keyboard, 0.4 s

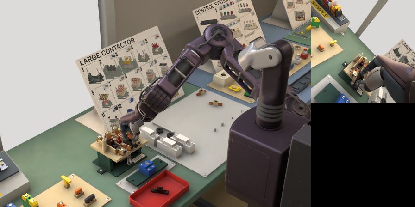R -84 853 1183, 0 100 1, -80 0 60, 6, tips 12 26 104, 13 52 105, 6 38 53, -8 35 48, -18 34 43. Base. Camera 979, 0 52 85, 100 1 0

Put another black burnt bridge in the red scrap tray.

> d53 f42 s91 q7 x6 thumb 1 1 0 ring -1 2 -2 little 0 1 0
